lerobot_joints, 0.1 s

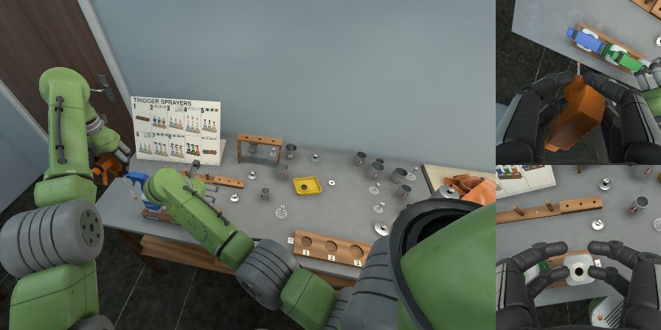R joints -30 -2 68 35 113 107 -56, 596 -59 179, 43 -38 -82, -66 -75 0, 22, tips 18 -20 131, 18 19 130, -18 20 131, -18 -20 131. L joints -4 40 58 13 58 -146 142, 649 163 332, 0 0 -100, -18 -98 0, 11, tips 18 13 146, 18 -14 146, -18 -14 145, -18 14 146. Torso joints 784. Base. Head -22 48. Camera 108 -29 829, 62 -25 -74, -37 -93 0
{"right_j1.pos": -29.9, "right_j2.pos": -2.5, "right_j3.pos": 67.9, "right_j4.pos": 35.5, "right_j5.pos": 113.0, "right_j6.pos": 107.0, "right_j7.pos": -55.7, "right_grip.pos": 18, "right_thumb_x.pos": 18.4, "right_thumb_y.pos": -19.5, "right_thumb_z.pos": 130.7, "right_index_x.pos": 18.4, "right_index_y.pos": 18.8, "right_index_z.pos": 130.4, "right_middle_x.pos": -18.4, "right_middle_y.pos": 19.5, "right_middle_z.pos": 131.3, "right_ring_x.pos": -18.4, "right_ring_y.pos": -19.8, "right_ring_z.pos": 131.4, "left_j1.pos": -3.6, "left_j2.pos": 40.5, "left_j3.pos": 58.4, "left_j4.pos": 13.2, "left_j5.pos": 58.3, "left_j6.pos": -146.0, "left_j7.pos": 141.6, "left_grip.pos": 8, "left_thumb_x.pos": 18.4, "left_thumb_y.pos": 13.0, "left_thumb_z.pos": 145.5, "left_index_x.pos": 18.4, "left_index_y.pos": -13.6, "left_index_z.pos": 146.1, "left_middle_x.pos": -18.4, "left_middle_y.pos": -14.1, "left_middle_z.pos": 145.3, "left_ring_x.pos": -18.4, "left_ring_y.pos": 14.2, "left_ring_z.pos": 145.7, "t1.pos": 784.0, "forward.pos": 0.0, "left.pos": 0.0, "turn_left.pos": 0.0, "pan.pos": -21.9, "tilt.pos": 47.8}

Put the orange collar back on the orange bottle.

{"right_j1.pos": -28.5, "right_j2.pos": -5.0, "right_j3.pos": 70.3, "right_j4.pos": 37.0, "right_j5.pos": 112.9, "right_j6.pos": 107.5, "right_j7.pos": -57.8, "right_grip.pos": 20, "right_thumb_x.pos": 18.4, "right_thumb_y.pos": -20.5, "right_thumb_z.pos": 130.6, "right_index_x.pos": 18.4, "right_index_y.pos": 20.4, "right_index_z.pos": 130.2, "right_middle_x.pos": -18.4, "right_middle_y.pos": 22.5, "right_middle_z.pos": 131.3, "right_ring_x.pos": -18.4, "right_ring_y.pos": -21.8, "right_ring_z.pos": 131.4, "left_j1.pos": -3.6, "left_j2.pos": 40.2, "left_j3.pos": 58.9, "left_j4.pos": 13.1, "left_j5.pos": 58.5, "left_j6.pos": -146.2, "left_j7.pos": 141.8, "left_grip.pos": 0, "left_thumb_x.pos": 17.5, "left_thumb_y.pos": 6.3, "left_thumb_z.pos": 142.9, "left_index_x.pos": 22.4, "left_index_y.pos": 1.4, "left_index_z.pos": 140.1, "left_middle_x.pos": -14.4, "left_middle_y.pos": -5.1, "left_middle_z.pos": 141.2, "left_ring_x.pos": -14.4, "left_ring_y.pos": 1.2, "left_ring_z.pos": 140.7, "t1.pos": 784.1, "forward.pos": 0.1, "left.pos": 0.0, "turn_left.pos": 0.0, "pan.pos": -21.8, "tilt.pos": 47.8}
